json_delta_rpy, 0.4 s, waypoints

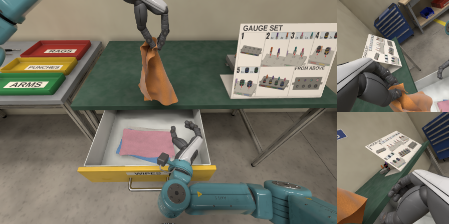R 454 -43 905, 92 34 -20, 34 -94 0, 35, tips 15 22 124, 21 72 125, 4 72 125. L 560 39 1140, 0 0 -100, -27 96 0, 0, tips 18 -44 123, 23 -58 126, 5 -52 123. Base. Head 0 49. Camera 166 0 1311, 66 0 -75, 0 -100 0

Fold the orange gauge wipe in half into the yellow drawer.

{"right": {"position": {"x": -0.2, "y": -1.2, "z": 0.8}, "rotation": {"roll": -0.2, "pitch": 0.2, "yaw": 0.3}, "grip": 0.37, "thumb": {"thumb_x": 0.1, "thumb_y": -0.2, "thumb_z": 0.0}, "index": {"index_x": 0.0, "index_y": -0.4, "index_z": 0.0}}, "left": {"position": {"x": 0.7, "y": 0.0, "z": -0.6}, "rotation": {"roll": 0.0, "pitch": 0.2, "yaw": -0.5}, "thumb": {"thumb_x": 1.1, "thumb_y": -21.6, "thumb_z": -10.4}, "index": {"index_x": -3.1, "index_y": 19.2, "index_z": -8.6}, "middle": {"middle_x": 0.1, "middle_y": 3.5, "middle_z": -1.8}}, "base": {"forward": 0.7, "left": 0.1, "turn_left": 0.0}}
